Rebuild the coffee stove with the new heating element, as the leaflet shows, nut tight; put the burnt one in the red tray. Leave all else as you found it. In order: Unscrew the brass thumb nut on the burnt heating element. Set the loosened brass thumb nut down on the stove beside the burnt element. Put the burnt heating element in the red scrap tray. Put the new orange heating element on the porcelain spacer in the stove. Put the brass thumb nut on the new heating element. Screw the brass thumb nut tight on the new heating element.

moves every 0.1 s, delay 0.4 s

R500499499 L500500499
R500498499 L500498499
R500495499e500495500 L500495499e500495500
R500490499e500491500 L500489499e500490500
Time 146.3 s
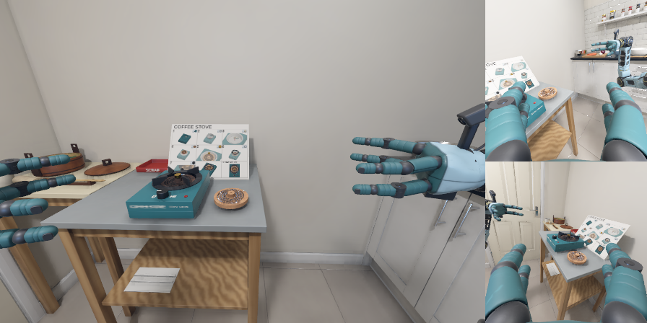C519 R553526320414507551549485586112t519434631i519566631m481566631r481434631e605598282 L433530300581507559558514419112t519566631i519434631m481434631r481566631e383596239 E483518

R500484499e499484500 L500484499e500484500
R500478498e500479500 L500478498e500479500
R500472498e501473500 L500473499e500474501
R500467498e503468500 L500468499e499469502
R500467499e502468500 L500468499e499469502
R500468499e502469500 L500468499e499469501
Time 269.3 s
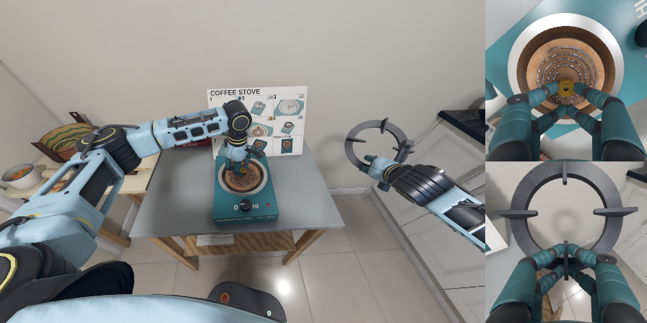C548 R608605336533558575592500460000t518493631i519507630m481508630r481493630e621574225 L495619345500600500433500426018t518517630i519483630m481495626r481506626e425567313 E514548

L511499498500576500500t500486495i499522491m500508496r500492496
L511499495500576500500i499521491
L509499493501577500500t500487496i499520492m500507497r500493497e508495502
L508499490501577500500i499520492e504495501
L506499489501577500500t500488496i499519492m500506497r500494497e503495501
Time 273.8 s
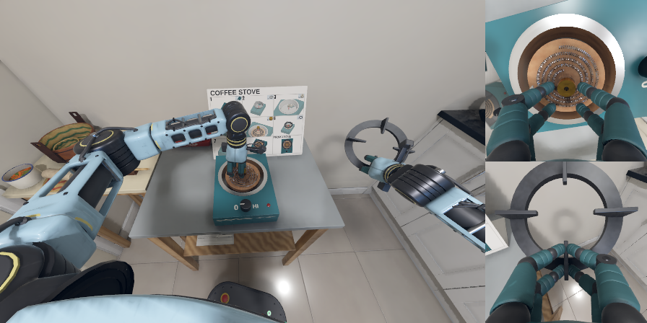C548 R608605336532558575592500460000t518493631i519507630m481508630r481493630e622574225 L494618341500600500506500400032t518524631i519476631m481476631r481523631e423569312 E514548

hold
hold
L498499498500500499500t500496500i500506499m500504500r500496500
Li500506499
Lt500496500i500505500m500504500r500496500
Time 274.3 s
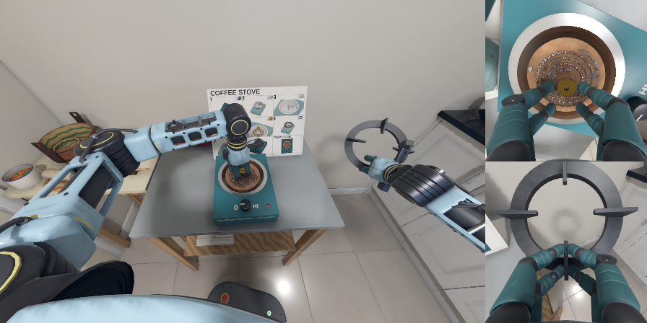C548 R608605336532558575592500460000t518493631i519507630m481508630r481493630e621574225 L494619340500600500539500408032t518524631i519476631m481476631r481523631e423569312 E514548

Lt500496500i500504500m500504500r500496500
Lt500496500i500504500m500504500r500496500
Lt500501500i500499500m500504500r500496500
Lt500501500m500504500r500496500
Lm500504501r500496501
Lm500504500r500496500
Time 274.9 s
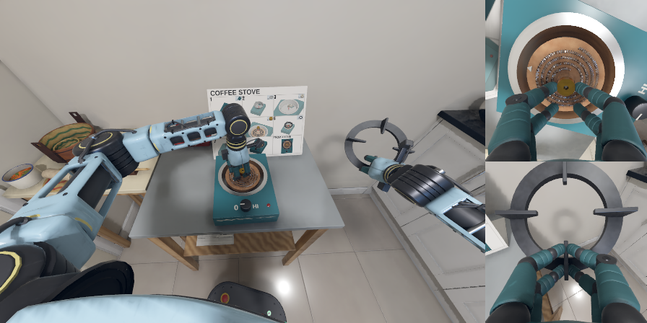C548 R608605336532558575592500460000t518493631i519507630m481508630r481493630e622574225 L494619340501600500539500408021t518519631i519481631m481482631r481518631e422569312 E514548

Lm500504500r500495500
Rt501531478i499458461m499457458 Lm500505500r500495500
Lm500505500r500495500
Lm500505500r500495500
Lm500505500r500495500
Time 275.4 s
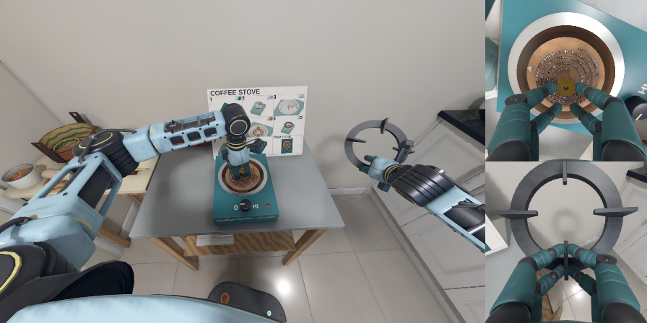C548 R608605336532558575592500460000t518493631i519507630m481508630r481493630e622574225 L494619340501600500539500408024t518520631i519480631m481487631r481512631e422569312 E514548

Lt500495498i500507498m500506497r500494497
Lt500485494i500523491m500520488r500480488
Lt500476490i500535482m500531478r500469478
Lt500475488i500537479m500533475r500467475
hold
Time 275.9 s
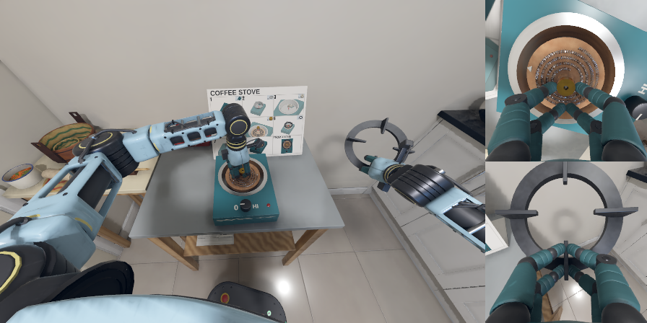C548 R608605336532558575592500460000t519493631i519507630m481508630r481493630e622574225 L494619340501600500539500408022t518519631i519480631m481493631r481506631e422569312 E514548

Li500536478
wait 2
L499499500500506500500
L498499501500515500500
L498499505500535500500
L498499508500555500500
L500499510500569500500
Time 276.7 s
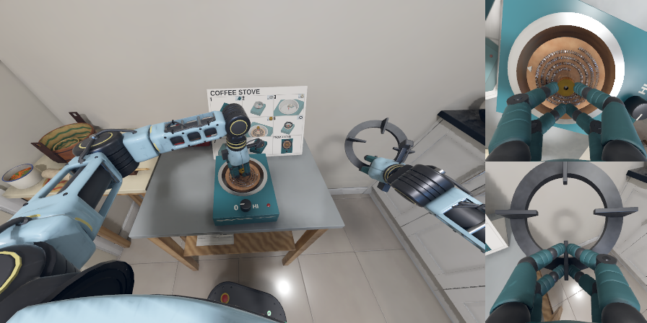C548 R608605336532558575592500460000t519493631i519507630m481508630r481493630e621574225 L494619340500600500539500408017t518516630i519483630m481495630r481505630e422569312 E514548

L502499511500575500500e507494503
L505499510500577500500e510493504
L507498509500577499500e510492504
L509499506500577499500e512494504
L510499504501577499500e513496504
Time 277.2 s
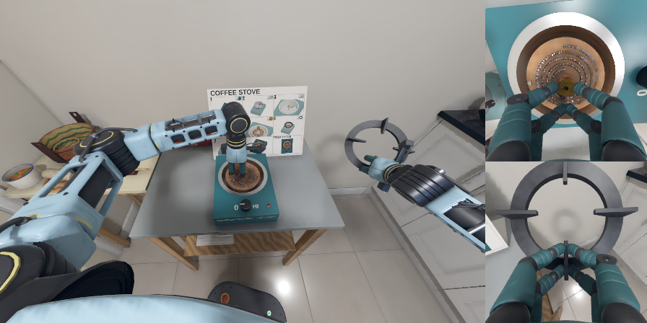C548 R608605336533558575592500460000t519493631i519507630m481508630r481493630e622574225 L494619343500600500477500403017t518516630i519483630m481495630r481505630e424568313 E514548

L511499501501578500500e512496503
L512499499501578500500e512495503
L511499496500578500500
L510499493500577500500
L509499491500577500500
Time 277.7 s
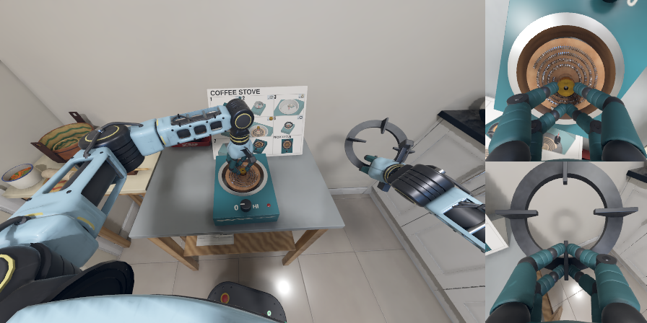C548 R608605336533558575592500460000t519493631i519507630m481508630r481493630e622574225 L497619346501600500403500476017t518516630i519483630m481495630r481505630e428565314 E514548

L507499489501577499500
L505499487500578499500e503497501
L502499486500578499500e501496501
L499499486500577500500e497495500
L497499486501577500500e496496500
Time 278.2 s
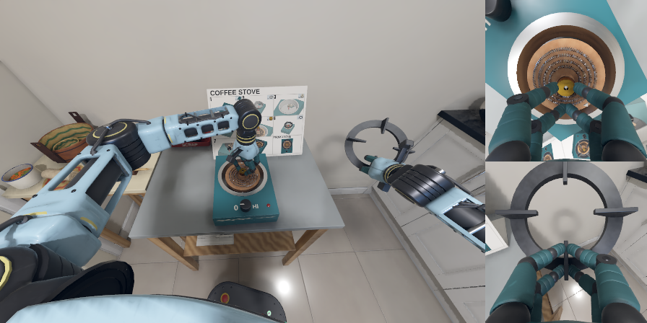C549 R608605336532558575592500460000t519493631i519507630m481508630r481493630e621574225 L502619345500600500434500575017t518517630i519483630m481495630r481505630e431564315 E514548

L494499487501577500500
L492499489500573500500
L493499492500553500500
hold
L497499498500511500500
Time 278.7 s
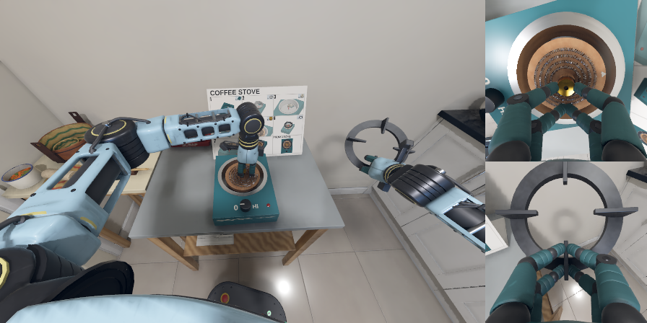C548 R608605336532558575592500460000t519493631i519507630m481508630r481493630e621574225 L503618340500600500538500593017t518517630i519483630m481495630r481505630e429562315 E514548

hold
hold
hold
L499499499500496499500t500488495i500520491m500518489r500482489
L500499500500490499500t500501500i500501500m500501500r500501500
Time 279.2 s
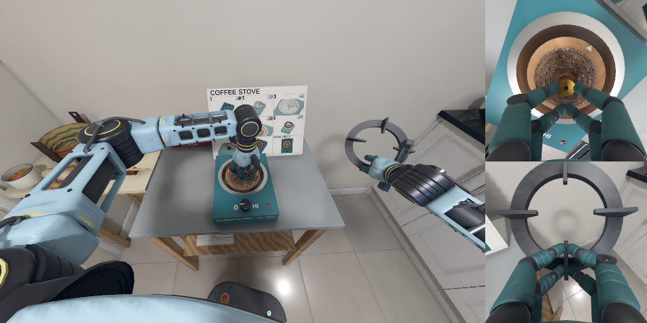C548 R608605336532558575592500460000t519493631i519507630m481508630r481493630e622574225 L501618338500600500582500557017t518517630i519483630m481495630r481505630e428562314 E514548

L501499502500475500500t500502500i500498500m500498500r500502500
L503499504500461500500t500504500i500496500m500496500r500504500
L504499505500451500500t500508500i500492500m500486500r500513500e507501501
L504499506500449500500t500509500i500492500m500485500r500515500e507499501
L502499504500463500500t500504501i500496501m500487501r500513501
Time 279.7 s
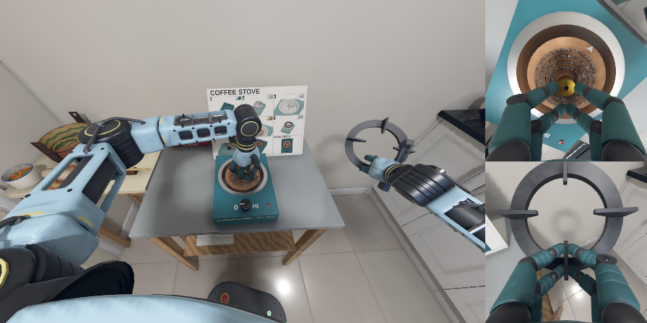C548 R608605336532558575592500460000t519493631i519507630m481508630r481493630e622574225 L502618338501600500576500565021t518519630i519481631m481493630r481507631e428563314 E514548

L500499502500479500500t500498500i500501500
Lt500497500i500502500r500504500
Lt500498500m500498500r500502500
hold
hold
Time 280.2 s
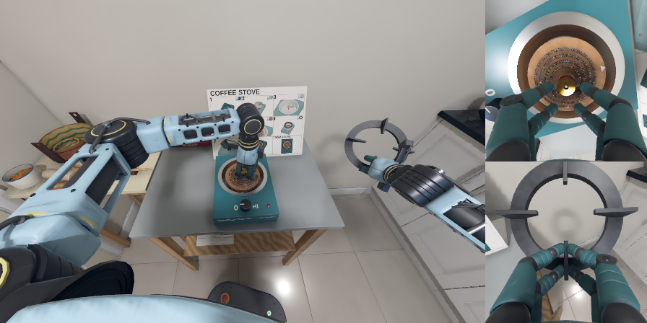C548 R608606336532558575592500460000t519493631i519507630m481508630r481493630e621574225 L503619340500600500528500596035t518526631i519474631m481478631r481522631e430563315 E514548

Lt500496500i500505500m500505500r500495500
L498500500501500500500m500505500
Lt500496500i500505500m500505500r500495500
Lt500496500i500505500m500505500r500495500
Lt500496500i500502500m500505500r500495500
Lt500496500i500500499m500505500r500495500
Lt500501500m500505500r500495500
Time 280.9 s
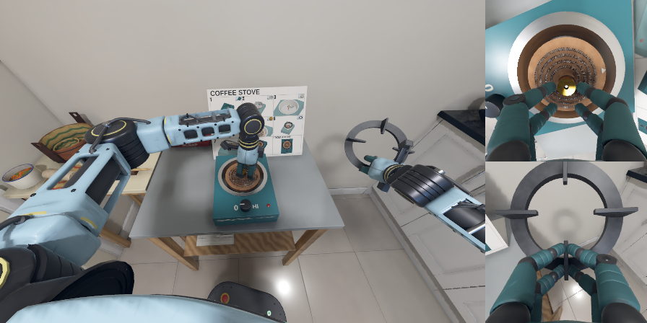C548 R608606336532558575592500460000t519493631i519507630m481508630r481493630e621574225 L503619340500600500526500597025t518521631i519479631m481480631r481520631e430563315 E514548

Lm500505500r500495500
Lm500505500r500495500
Li500499500m500505500r500495500
Lm500505500r500495500
Lm500505500r500495500
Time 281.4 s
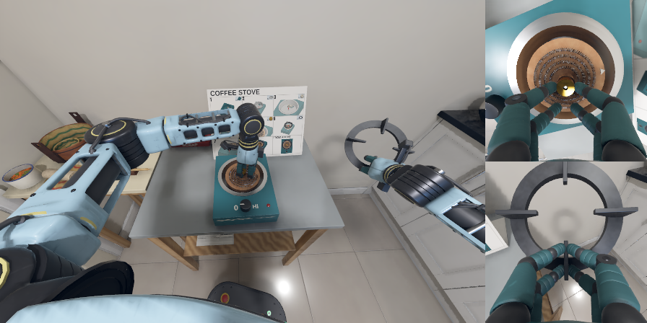C548 R608606336532558575592500460000t519493631i519507630m481508630r481493630e621574225 L503619341500600500526500597023t518519631i519479631m481487631r481513631e430563315 E514548

Lt500496499i500506499m500506498r500494498
Lt500485495i500522492m500520489r500480489
Lt500496501i500501501m500503500r500497500
Lt500493498i500511497m500513494r500487494
L499499498500503500500t500484493i500525488m500526484r500474484
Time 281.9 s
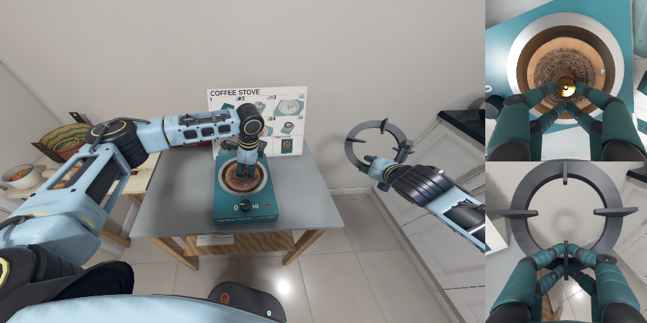C548 R608606336532558575592500460000t519493631i519507630m481508630r481493630e621574225 L503619341500600500526500597024t518520631i519479631m481493631r481507631e430563315 E514548

Rt499531478m500457459 L498500497500509500500t500476486i500537478m500536472r500464472
L497499495500520500500m500535473
L496499493500533500500t500476488m500536473r500464473
L495499492500544500500i500536479
L494499492500550500500
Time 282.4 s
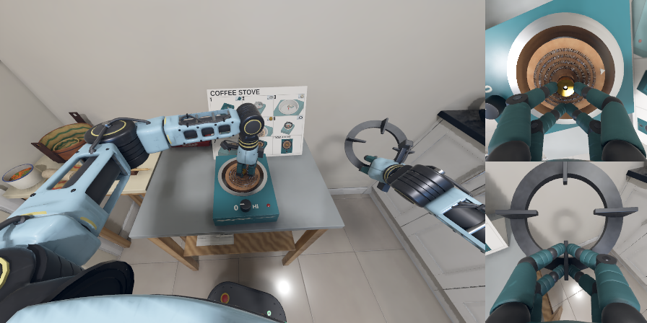C548 R608606336532558575592500460000t519493631i519507630m481508630r481493630e621574225 L503619340500600500529500596018t519516630i519482630m481495631r481505631e430563315 E514548

L494499493500543500500
L495499495501527500500
hold
hold
L498499499500501500500
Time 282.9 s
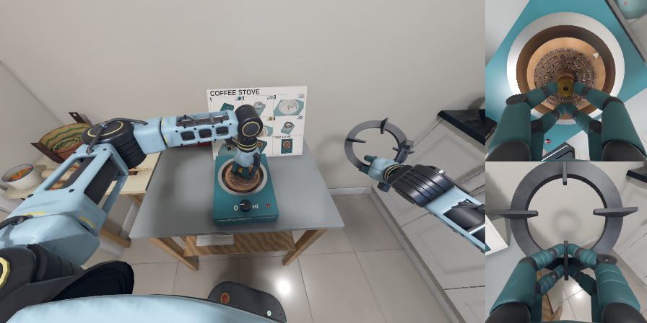C548 R608606336532558575592500460000t518493631i519507630m481508630r481493630e621574225 L502619338500600500576500566018t519516630i519482630m481495631r481505631e428563314 E514548

hold
hold
hold
L499499499500496500500t500482492i500528486m500528481r500471481
L499499500500490500500t500494498i500510497m500510495r500489495
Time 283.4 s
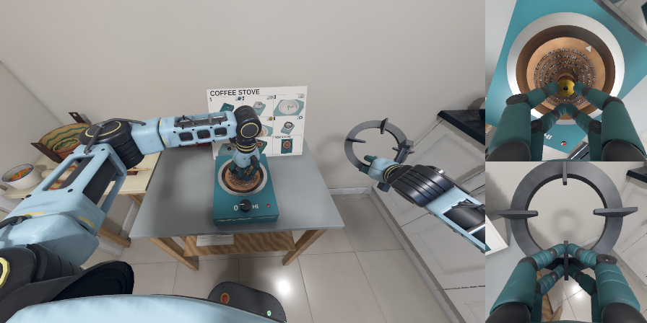C548 R608606336532558575592500460000t518493631i519507630m481508630r481493630e621574225 L501619338500600500582500557018t519516630i519482630m481495631r481505631e428563314 E514548

L501499502500476500500t500501500i500499500m500499500r500501500e504498501
L502499504500461499500t500503500i500497500m500497500r500503500
L503499505500451499500t500504500i500495500m500496500r500505500
L503499506500449500500t500510500i500490500m500483499r500517499
L502499504500463500500t500509501i500493501m500484500
L501499502501479500500t500504501i500499501
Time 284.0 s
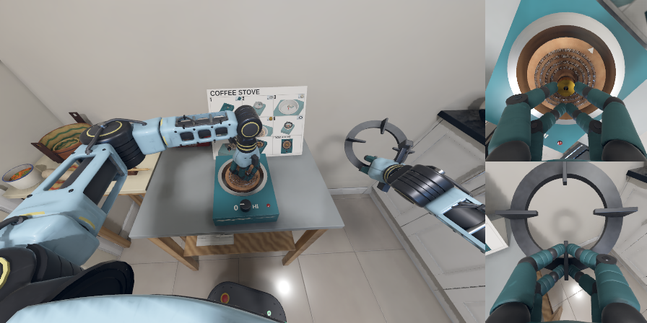C548 R608606336532558575592500460000t518493631i519507630m481508630r481493630e621574225 L502619338500600500572500569021t519518630i519481631m481493631r481507632e429563315 E514548

Lt500497501i500502500
Lr500502500
hold
hold
L498499499t500494500i500505500m500506500r500496500
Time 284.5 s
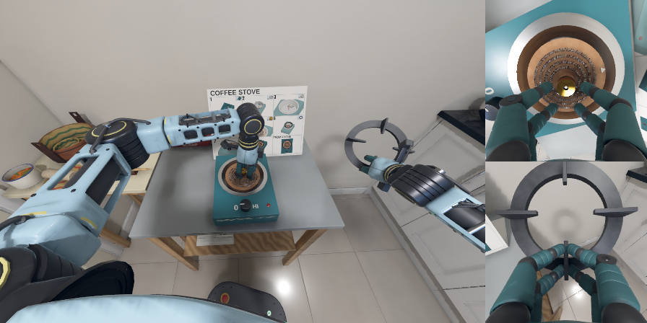C548 R608605336532558575592500460000t518493631i519507630m481508630r481493630e621574225 L503619340500600500527500596037t519527631i519474631m481477631r481523631e430563315 E514548

L498499499499500500500
Lt499494500r500496500
Lt499499499i500505500m500506499r500496500
Li500505500m500506500r500496500
Li500499500r500496500
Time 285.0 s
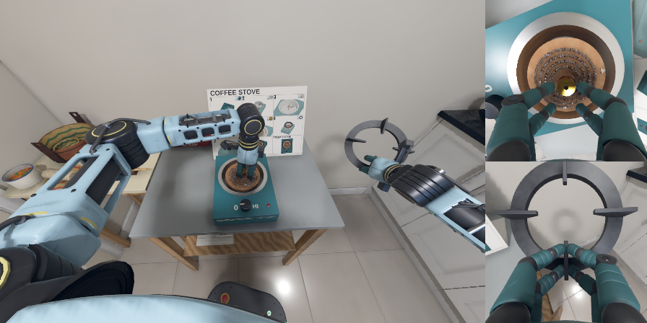C548 R608605336532558575592500460000t518493631i519507630m481508630r481493630e621574225 L503619340500600500526499597025t519520631i519478631m481480631r481521631e430563315 E514548

Li500499500m500505500r500496500
Lt501500500m500505500r500496500
Lm500505500r500496500
Lm500505500r500496500
Lm500505500r500496500
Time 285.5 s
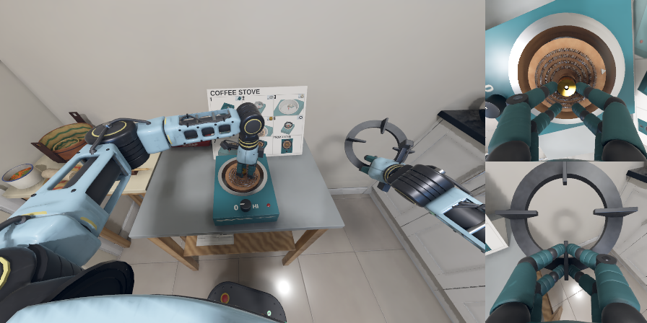C548 R608605336532558575592500460000t518493631i519507630m481508630r481493630e621574225 L503619340500600500526500597024t518520631i519480631m481487631r481516631e430563315 E514548

Lm500505500r500496500
Lr500496500
Lr500496500
Lt499500500r500496500
Lt499495498i500509497m500509496r500493497
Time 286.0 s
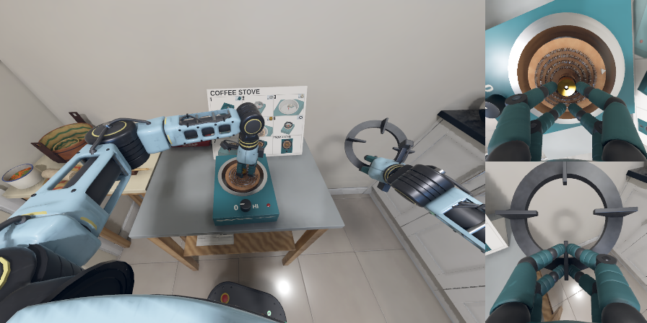C548 R608605336532558575592500460000t518493631i519507630m481508630r481493630e621574225 L503619340500600500526500597025t519520631i519479631m481494631r481510631e430563315 E514548

Lt500485494i500524490m500523486r500479488
Lt500476489i500535481m500534475r500468477
Lt500475488i500536478m500535472r500466474
Lr500467475
Lt500477489
Li500536479
hold
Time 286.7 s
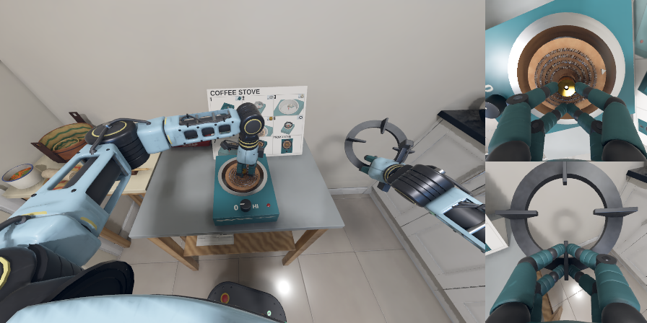C548 R608605336532558575592500460000t518493631i519507630m481508630r481493630e621574225 L503619340500600500526500597019t519518630i519483630m481497631r481507630e430564315 E514548

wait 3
L498498499
hold
hold
L498498498500506500500
L497498497500514500500
L496498495501528500500
L495498493501539500500e497496500
L494499493501548500500e496494500
L493498493500548500500
L495498494500536500500
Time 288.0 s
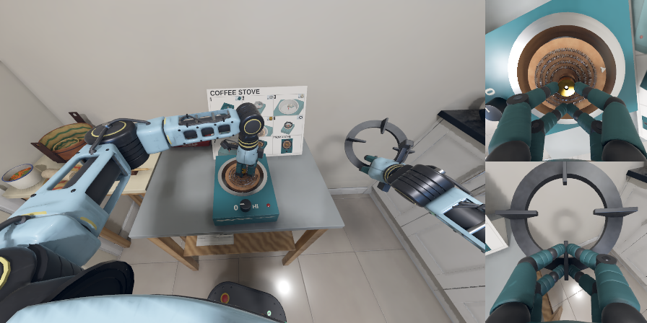C548 R608605336532558575592500460000t518493631i519507630m481508630r481493630e621574225 L503619340500600499538500593018t519518630i519483630m481497631r481506630e430564315 E514548

L497498495
L499498496500508500500
hold
L499499498
hold
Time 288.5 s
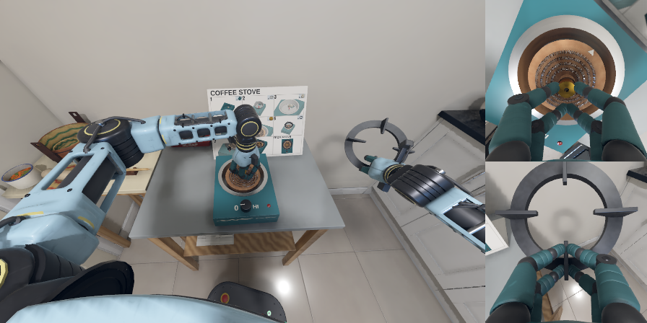C549 R608605336532558575592500460000t518493631i519507630m481508630r481493630e622574225 L501619338500600500581500559017t519518630i519484630m481497631r481506630e428562314 E514548

hold
Rt501531478i499458462r500543457 L498499497500509500500
L497499497500517500500
L497499497500517500500t499477489i501534479
Li501534478
L498499498i501535478
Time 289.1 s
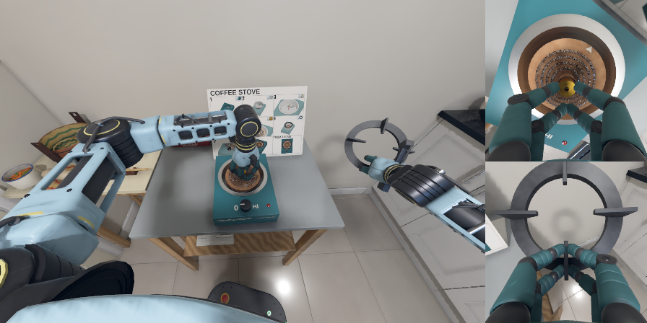C549 R608605336532558575592500460000t518493631i519507630m481508630r481493630e622574225 L501619338500600500583500555017t520518630i519484630m481497631r481506630e427562314 E514548

Li501535479
Li502534479
Li502534479
L499499499500499500500t499488496i501519492m500519489r500482490
L499499499500495500500t500501500i500501500m500499500r500499500
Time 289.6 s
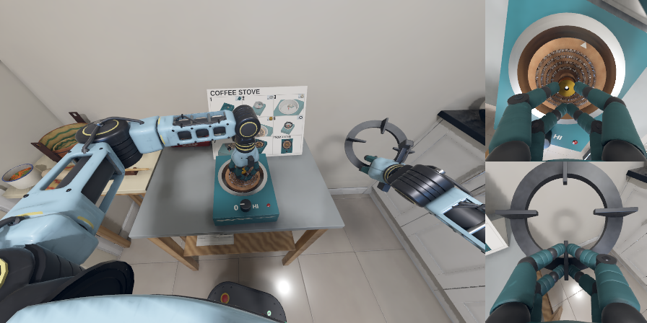C548 R608605336532558575592500460000t519493631i519507630m481508630r481493630e621574225 L500619337500600499590500543017t520517630i519484630m481497631r481506630e427562314 E514548

L501499500500481500500t500502500i500498500m500498500r500502500
L504499503501462500500t500504500i500496500m500496500r500504500
L505499506501444500500t500507500i500492500m500488500r500513500
L505499508501434500500t499509501i500492500m500483500r500514500e510500502
L503499507500443500500t499505501i500496500m500485500
L502499504500463499500t499498501
Li500501500r500503500
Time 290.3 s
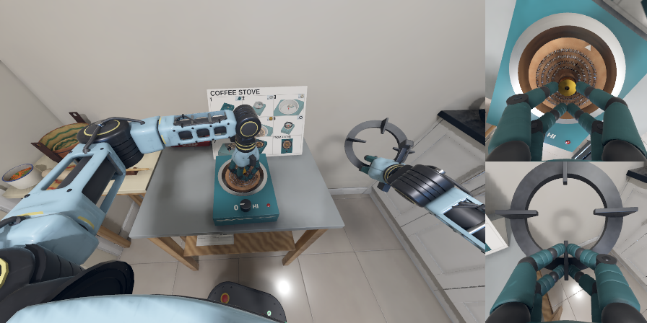C548 R608605336532558575592500460000t519493631i519507630m481508630r481493630e622574225 L501619338500600500576500565025t520521630i519481631m481493631r481510631e428563315 E514548

Lm500498500
hold
hold
L499500499t500495500i500504500m500505500r500496500
hold
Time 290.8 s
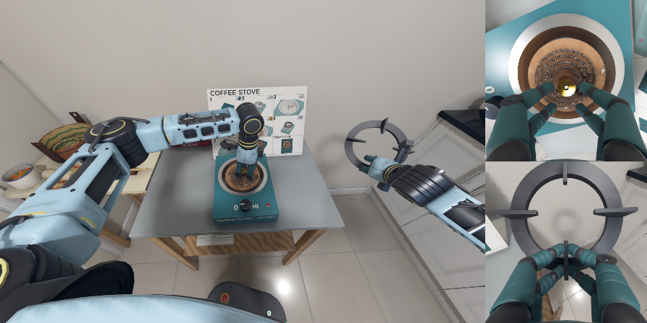C548 R608605336532558575592500460000t519493631i519507630m481508630r481493630e621574225 L503618340500600500526500597033t518525631i519475631m481477631r481523631e430563315 E514548

L499500499501500501500t500495500i500504500m500505500r500496500
Lt500495500i500504500m500506500r500496500
Lt500495500i500504500m500505500r500496500
L499499499500500500500t500500499i500504501m500505500r500496501
Lt500501499i500499500m500505500r500496500
Lm500505500r500495500
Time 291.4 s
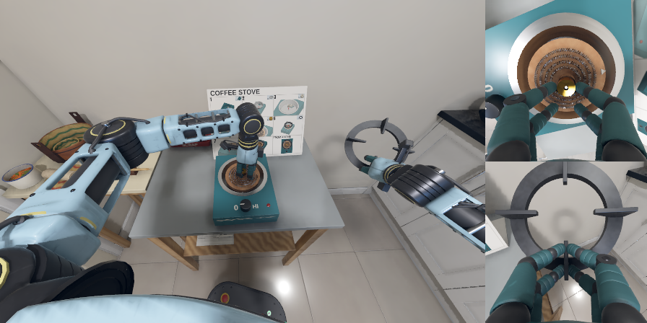C548 R608605336532558575592500460000t519493631i519507630m481508630r481493630e621574225 L503619340500600500526500597023t518519631i519480631m481481631r481520631e430563315 E514548

Lm500505500r500495500
L499500499m500505500r500495500
Lm500505500r500495500
Lm500505500r500495500
Lt500501500r500495500
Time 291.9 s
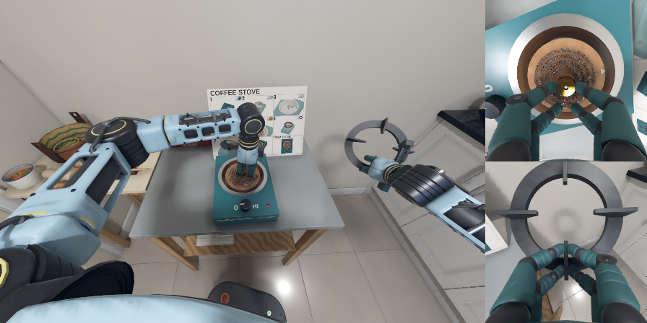C548 R608605336532558575592500460000t519493631i519507630m481508630r481493630e621574225 L503619341500600500526500597023t518519631i519480631m481489631r481514631e430563315 E514548

Lt500499500i500502499m500502499r500499499
Lt500490496i500517494m500516491r500485492
Lt500480492i500530486m500528481r500472482
Lt500475488i500537479m500535473r500465474
hold
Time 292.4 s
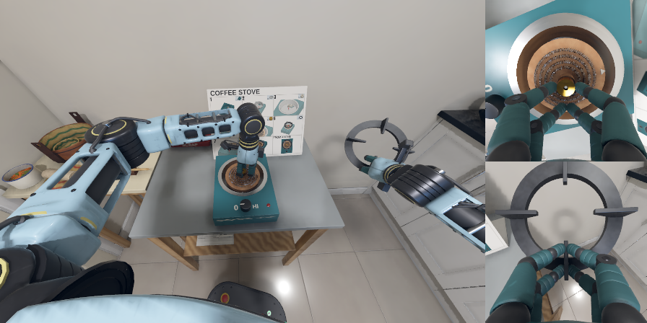C548 R608605336532558575592500460000t519493631i519507630m481508630r481493630e621574225 L503619341500600500526500597023t518519631i519480631m481494632r481508631e430563315 E514548

Lr500467475
hold
Lm500533474
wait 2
L498499498500506500500
L498499496500514500500
L497499494500528500500
L495499493500541500500
L494499492500550500500
L493499492500551500500
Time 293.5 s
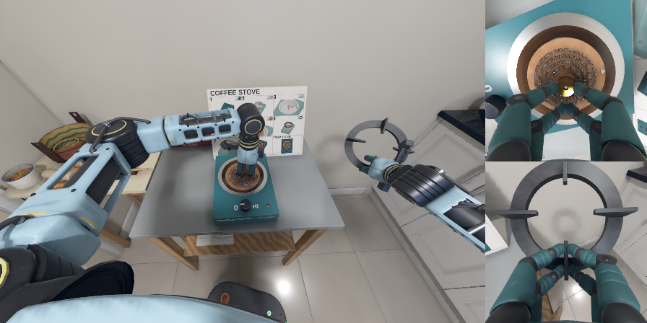C548 R608605336532558575592500460000t519493631i519507630m481508630r481493630e621574225 L503619340500600500528500596017t518516630i519483630m481496630r481506630e430563315 E514548

L494499494500538500500
hold
L497499498
hold
hold
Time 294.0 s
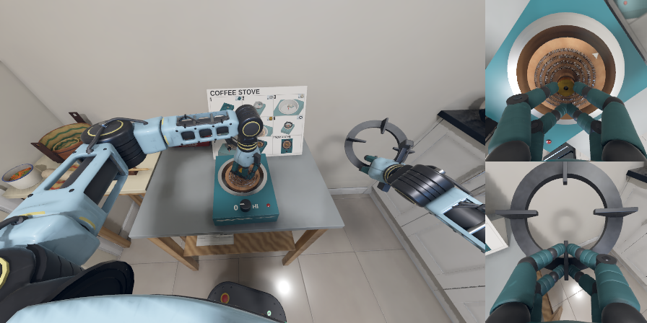C548 R608605336532558575592500460000t519493631i519507630m481508630r481493630e621574225 L501619338500600500577500564017t520517630i519483630m481496630r481506630e428563314 E514548

hold
L498499499499501499500t499488495i500520491m500519489r500481489
Lt500499500i500499500m500501500r500501500
L498498499498501498500t500502500i500498500m500498500r500502500
L498496499498501498500t500504500i500496500m500496500r500504500
L498482500499498498500t499510500i500490500m500484500r500515500
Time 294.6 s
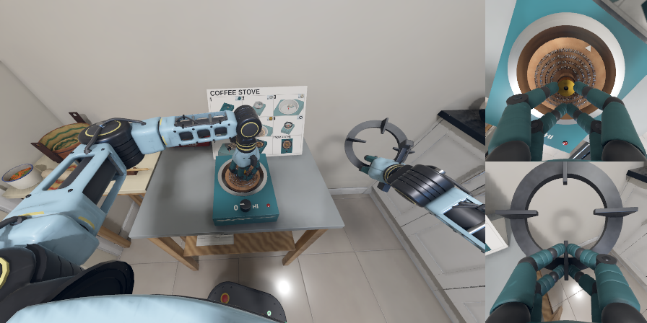C548 R608605336532558575592500460000t519493631i519507630m481508630r481493630e621574225 L501619338500600500583500556018t520517630i519483630m481496630r481506630e428563314 E514548

L497467501500492499500t499525500i500477500m500469500r500528500e498483501
L495459507504475499500t499524500i500477500m500467500r500530500e497479501
L491462512506456498500t499513500i500486500r500522500
L489472517508441496500i500494500
R497498499500500499500 L487481519509433493500
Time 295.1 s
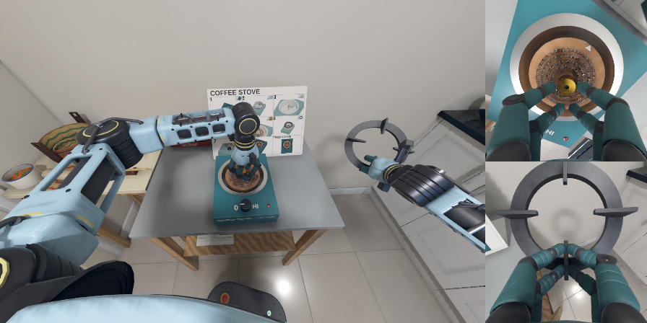C548 R608605336532558575592500460000t519493631i519507630m481508630r481493630e622574225 L501614338502600498582499557042t519530631i519472631m481481631r481521631e427561314 E514548

R486497498497497498500 L487487520509431491500
R474496497493494497500 L486490520508431488500
R461495496489490496500 L486491520507431486500m500499500r500501500e487499496
R453495496487487495500 L486490520507431483500e486500495
R449495496485485495500 L486490520507432481500e486499495
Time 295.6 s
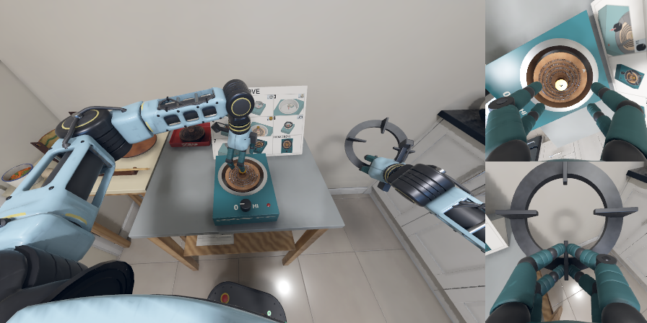C548 R607605336532558575592499461000t519493631i519508630m481508630r481493630e621574226 L497603345505599512519488597069t518543631i519457631m481458631r481542631e422556313 E514548

R447495496485484496500 L487490520507433479500
R447495496486484496500 L487491520506433477500
R447495496486483497500 L488491520505434474500
R447496496487483497500e485502535 L487491519505435471500
R447495496487482497500 L487491519505436469500
